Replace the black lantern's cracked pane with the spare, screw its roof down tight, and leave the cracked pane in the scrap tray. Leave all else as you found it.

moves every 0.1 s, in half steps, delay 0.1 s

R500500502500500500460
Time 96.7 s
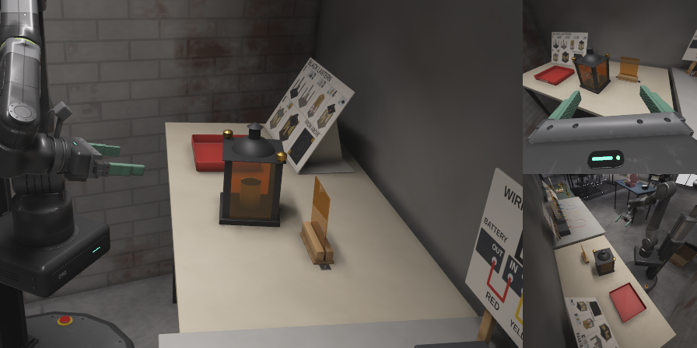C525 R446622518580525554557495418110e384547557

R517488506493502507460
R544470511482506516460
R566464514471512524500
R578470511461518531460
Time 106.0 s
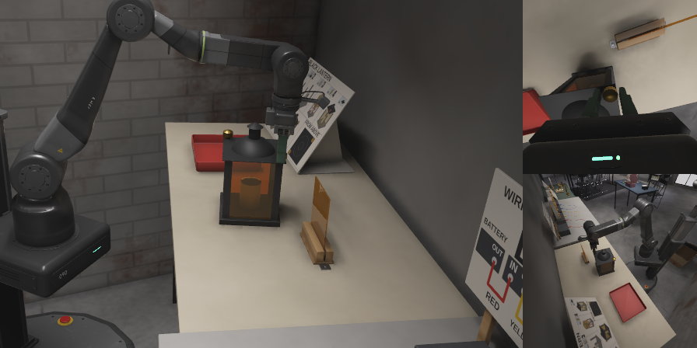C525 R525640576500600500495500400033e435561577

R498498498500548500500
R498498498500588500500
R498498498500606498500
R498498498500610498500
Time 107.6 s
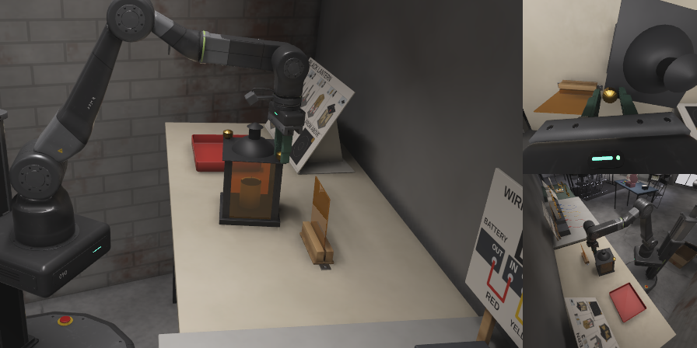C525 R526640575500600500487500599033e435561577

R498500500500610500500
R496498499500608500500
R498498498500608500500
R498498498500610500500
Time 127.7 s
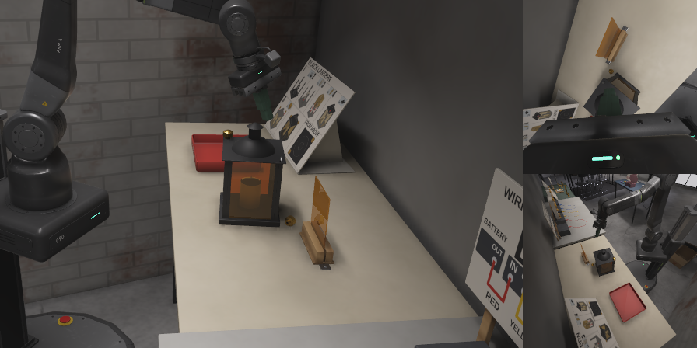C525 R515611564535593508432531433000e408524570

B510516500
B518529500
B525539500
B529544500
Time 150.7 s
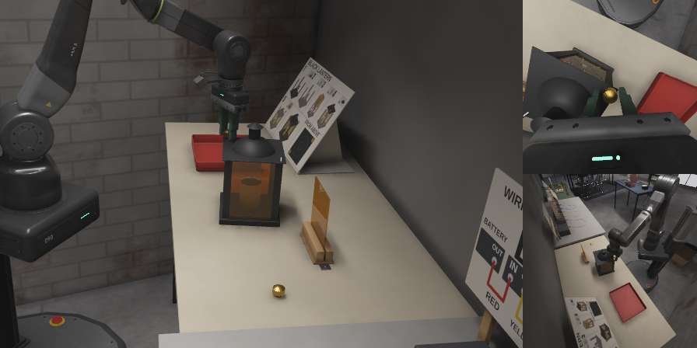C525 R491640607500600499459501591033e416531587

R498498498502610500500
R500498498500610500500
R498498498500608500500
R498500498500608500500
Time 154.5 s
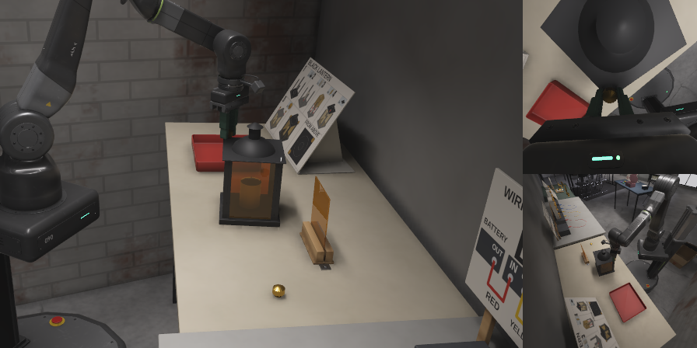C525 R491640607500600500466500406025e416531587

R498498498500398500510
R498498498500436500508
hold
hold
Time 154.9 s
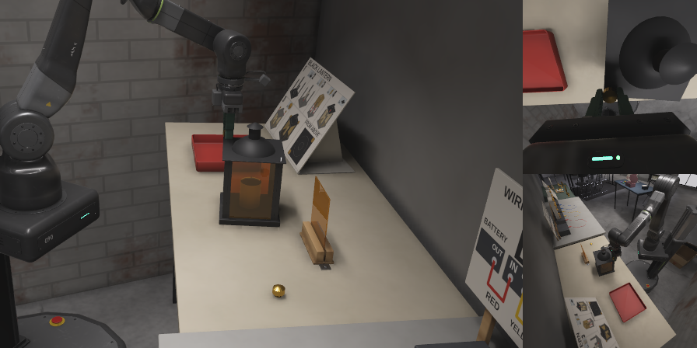C525 R491640607500600500525500403025e416531587

R498498498500500500500
hold
R498500500500508500500
R498500500500546500500
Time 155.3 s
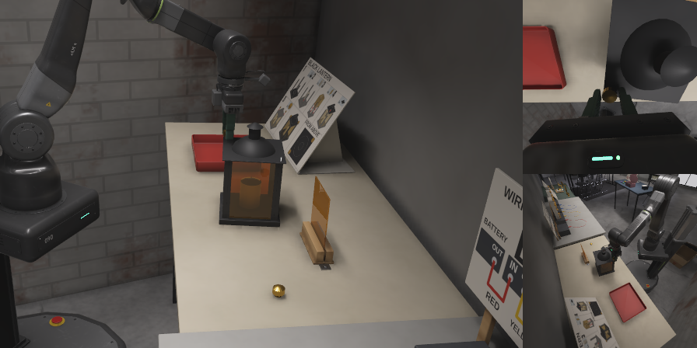C525 R491640607500600500524500403033e416531587

R498498498500588500500
R498498498500606498500
R498498498500608498500
R498498498500610500500
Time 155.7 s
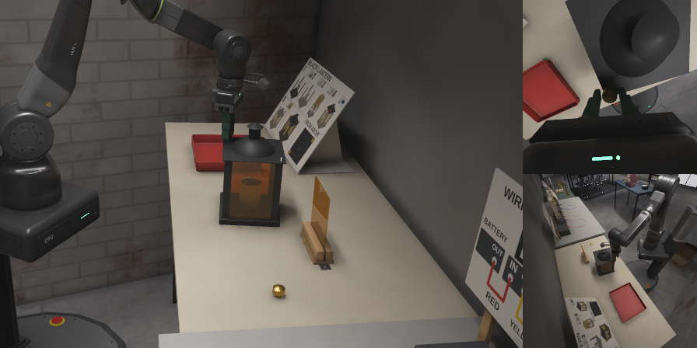C525 R491640607500600500460500408033e416531587

R500498498500610500500
R498500498500610500500
R498500498502608500500
R498498498502608500500
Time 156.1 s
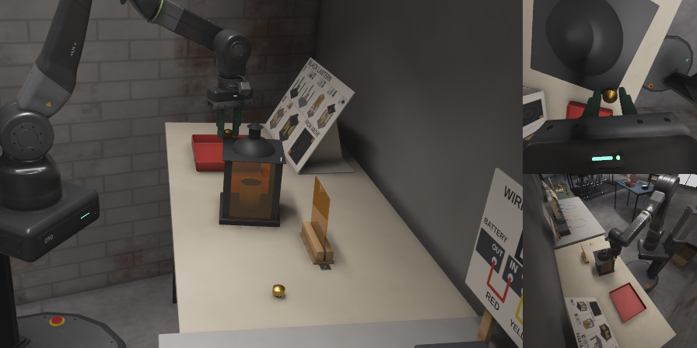C525 R491640607500600500405500469033e416531587

R498498498500610500500
R498498500500610500500
R498498500500608500500
R498498498500608500500
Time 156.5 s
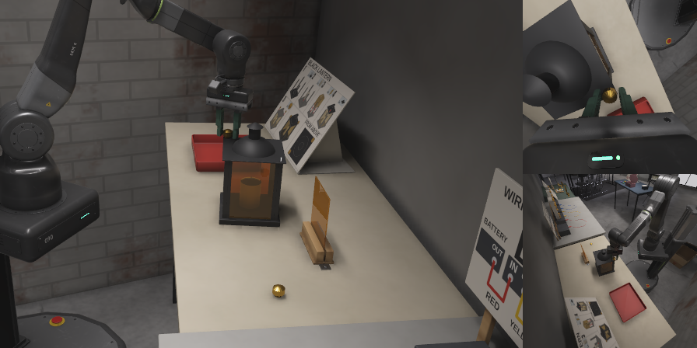C525 R491640607500600500413500550033e416531587

R498500498500610500500
R498500498500610500500
R498498498500608500500
R500498498502608500500
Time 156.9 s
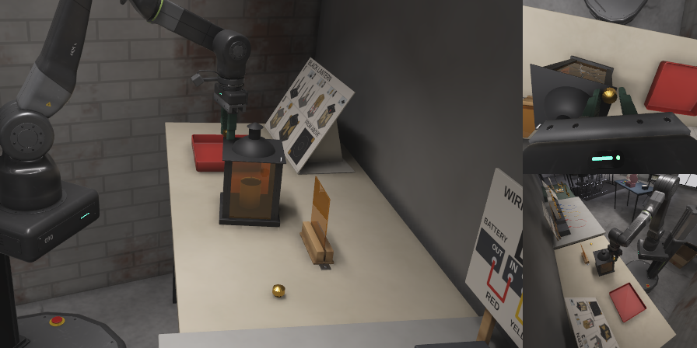C525 R491640607500600499489500599033e416531587

R500498498502610500500
R498498498500610500500
R498498498500610500500
R498500498500608500500
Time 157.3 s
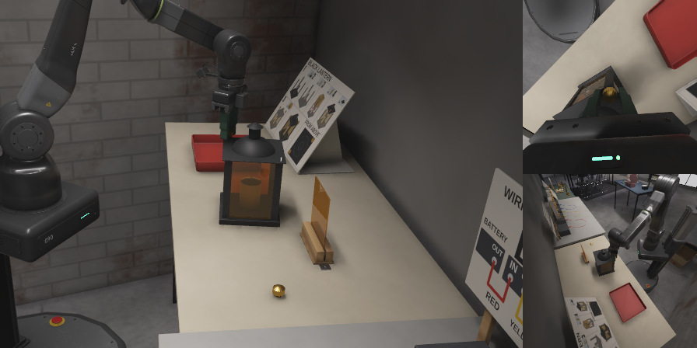C525 R491640607500600500558500581033e416531587

R498500498500600500500
R498498498500564500500
hold
hold
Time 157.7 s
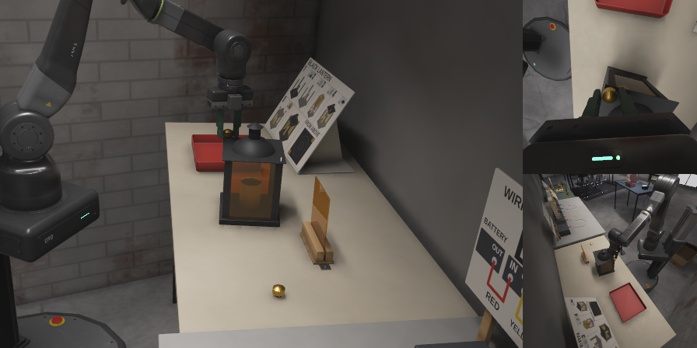C525 R491640607500600500594500534033e416531587

R498500500500500498467
hold
R498498498
hold
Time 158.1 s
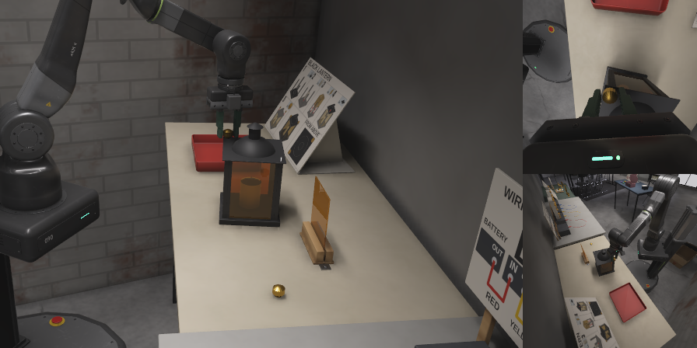C525 R491640607500600500594500534025e416531587

hold
hold
R498498498500452500500
R498498498500406500500
R498498498500392500500
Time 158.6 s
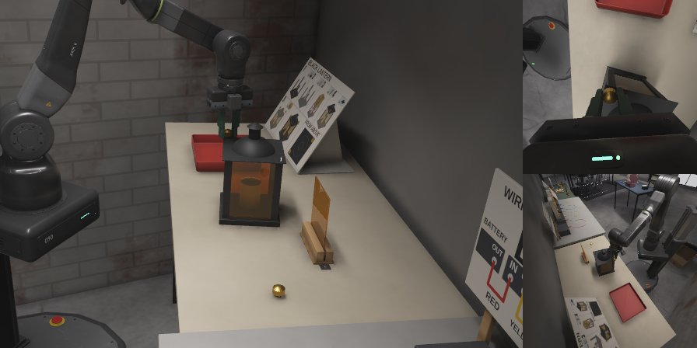C525 R491640607500600500582500557025e416531587

R498498498500392500500
R498498498500392500500
R500498498500390500500
R500498498500390500500
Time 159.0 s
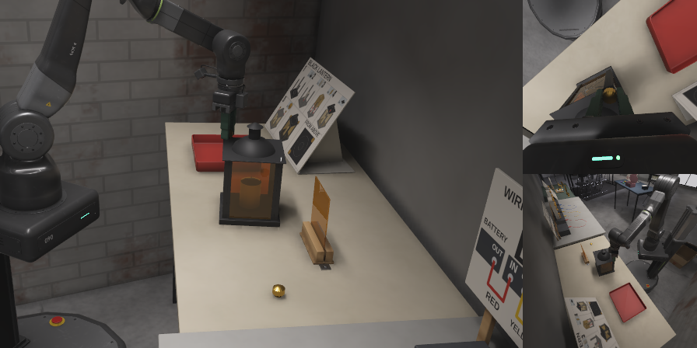C525 R491640607500600500514500599025e416531587

R500498498498392500500
R500498498498392500500
R498498498500390500500
R498498500500390500500
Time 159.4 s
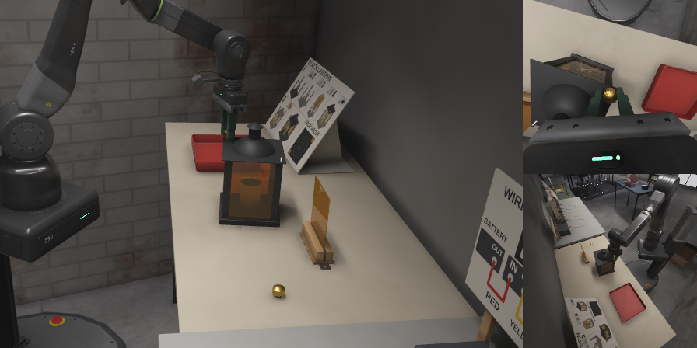C525 R491640607500600500436500577025e416531587

R498498500500390500500
R498498500500390500500
R498498500500392500500
R498498500500392500500
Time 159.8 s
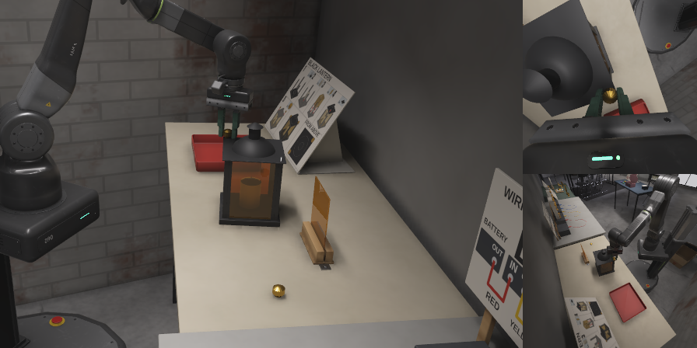C525 R491640607500600500400500503025e416531587

R498498500500390500500
R498498500500390500500
R498498500500390500500
R498498500500390500500
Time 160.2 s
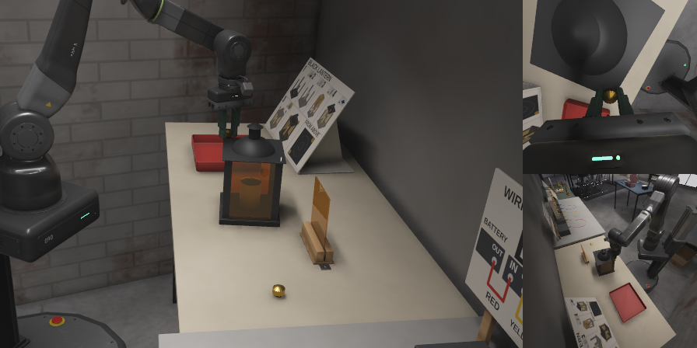C525 R491640607500600500439500421025e416531587

R496498499500392500500
R496498499500392500500
R496498499500398500510
R496498499500436500508
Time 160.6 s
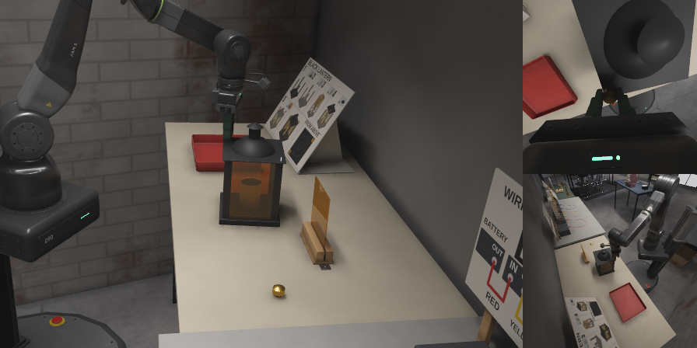C525 R491640607500600500506500400025e416531587

hold
hold
R498498498500508500500
R500498498500546500500
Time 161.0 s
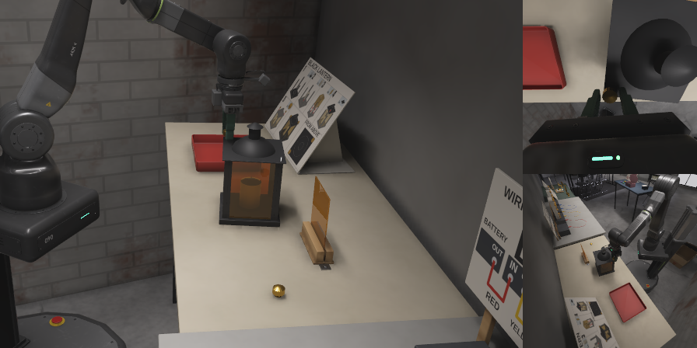C525 R491640607500600500524500403033e416531587

R498498498500588500500
R498498498500606500500
R498498498500610498500
R498500500500610498500
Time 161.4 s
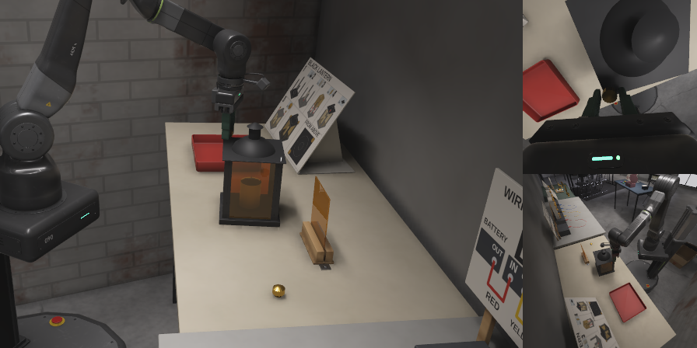C525 R491640607500600500460500408033e416531587

R498500500500608500500
R500498498502608500500
R498498498502610500500
R498498498500610500500
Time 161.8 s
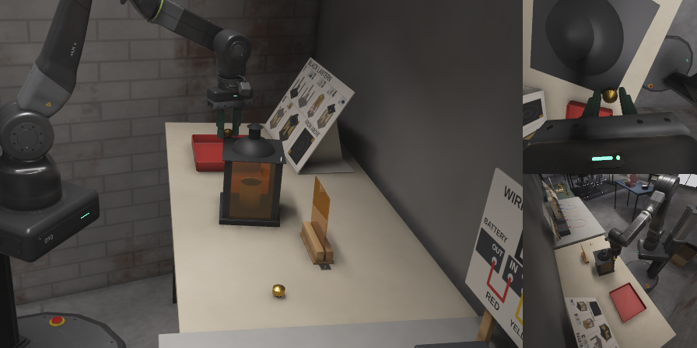C525 R491640607500600500405500468033e415531587

R498498498500608500500
R498498498500608500500
R498498498500610500500
R498500498500610500500
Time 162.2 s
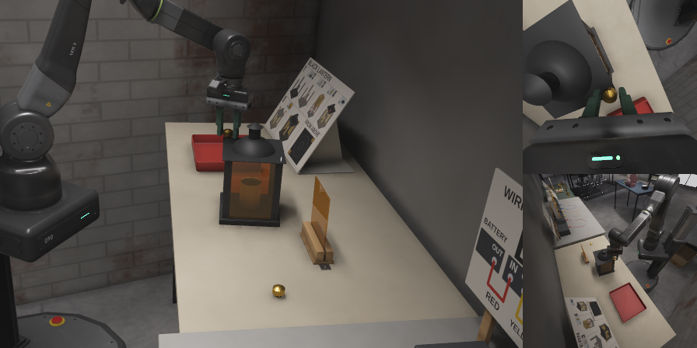C525 R491640607500600500413500549033e416531587

R498500498500610500500
R498498498502610500500
R498498498502608500500
R498498498500608500500
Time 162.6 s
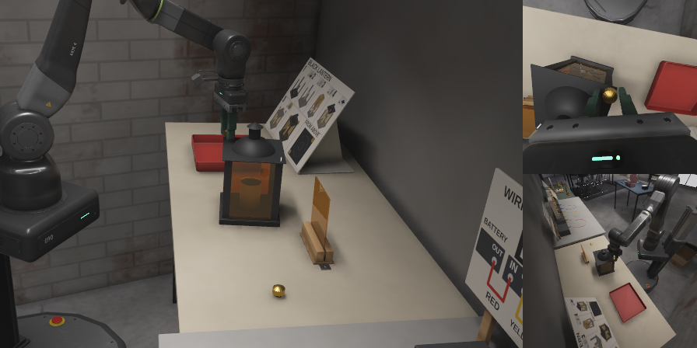C525 R491640607500600500479500598033e415531587

R500498500500610500500
R500498500500610500500
R498500498500608500500
R498500498500608500500
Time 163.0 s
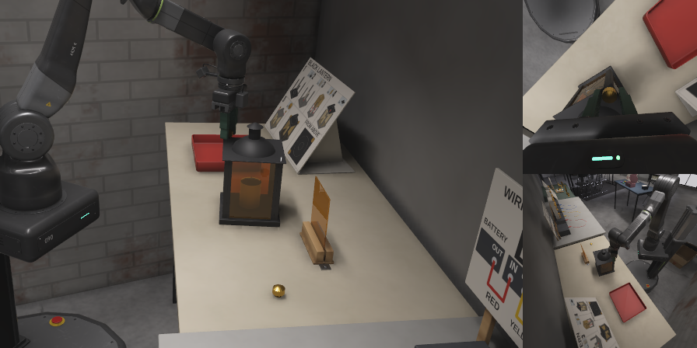C525 R491640607500600500559500581033e416531587

R498498498502602500500
R498498498502564498500
hold
R498498498500502500500
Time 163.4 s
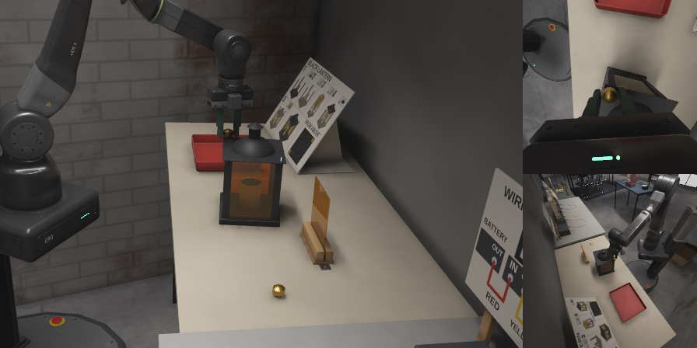C525 R491640607500600500594499534033e415531587

R498498498500500500467
hold
hold
hold
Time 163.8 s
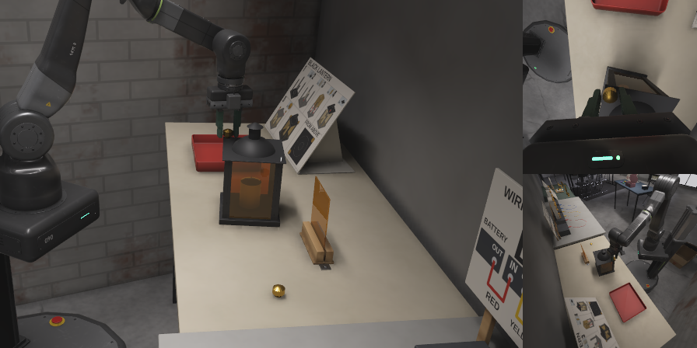C525 R491640607500600500594500534033e415531587

hold
hold
hold
hold
R498500498500452500500
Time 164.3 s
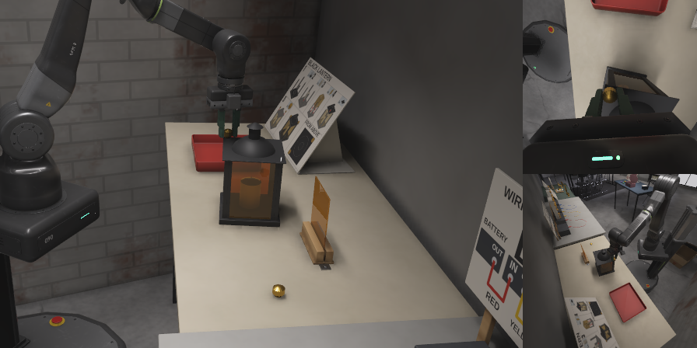C525 R491640607501600500594499534025e415531587

R498500498500406500500
R498500498498392500500
R498500498498392500500
R498500498498392500500
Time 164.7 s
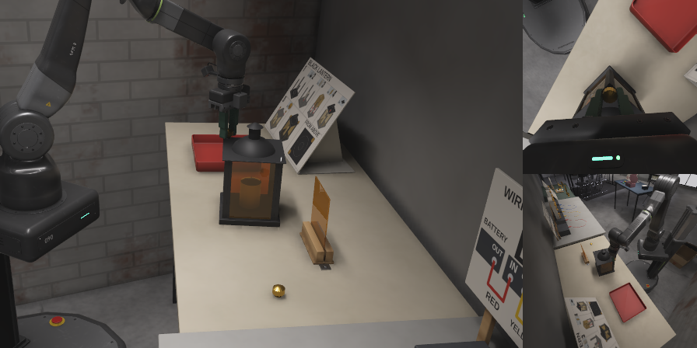C525 R491640607501600500544500590025e415531587

R498500498498390500500
R498500498498390500500
R498500498498392500500
R498500498498392500500
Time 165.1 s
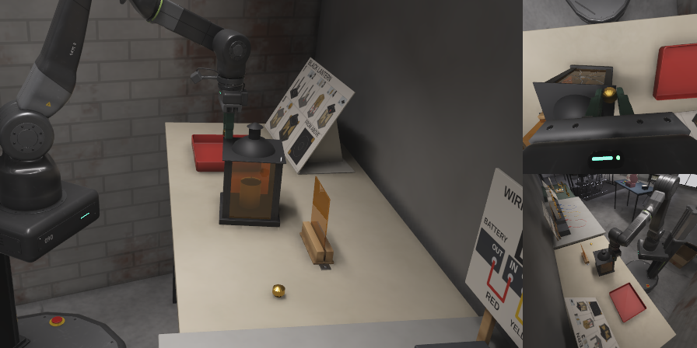C525 R491640607500600500463500593025e416531587

R498500498498390500500
R498500498500390500500
R498500498500390500500
R498500498500390500500
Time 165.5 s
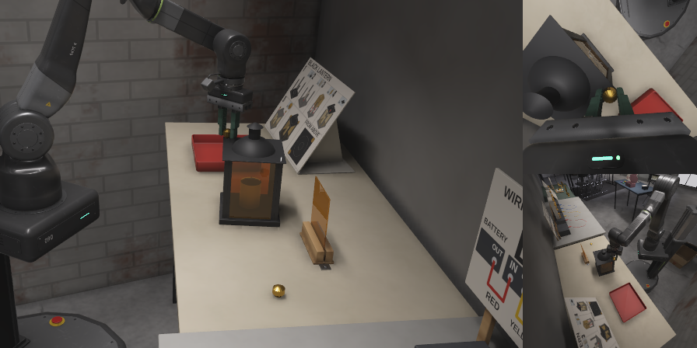C525 R491640607500600500403500524025e416531587

R498498498500390500500
R498500498500392498500
R498500498500392498500
R498500498500390500500
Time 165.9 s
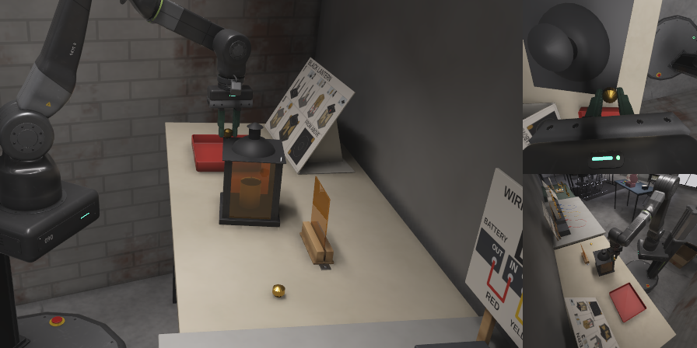C525 R491640607500600500412500453025e416531587

R498498498500390500500
R498498498500392498500
R498496498500392498500
R498494498500390500500
